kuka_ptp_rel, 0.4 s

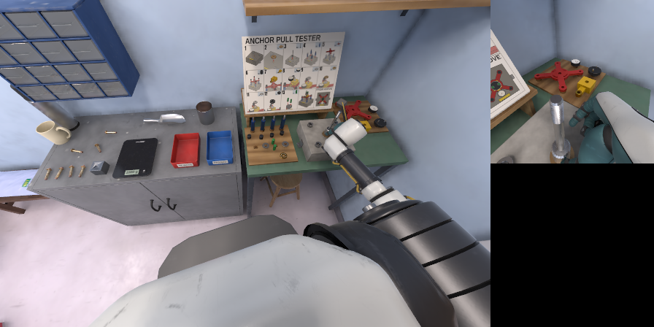R joints -8 46 95 1 -60 116, 440 -566 923, 56 3 -83, 6 -100 0, 32, tips 6 11 124, 15 72 125, 6 43 75, -10 40 66, -21 39 60. Torso joints 417. Base. Camera 53 -25 1505, 50 -16 -85, -30 -95 0

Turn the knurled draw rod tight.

PTP_REL {A1 -1.19, A2 -5.24, A3 6.68, A4 -5.38, A5 -5.71, A6 0.01}
GRIP(18.4)
SET_thumb({thumb_x 1.6, thumb_y 2.7, thumb_z 0.0})
SET_base({forward 0.6, left -0.6, turn_left 0.02})
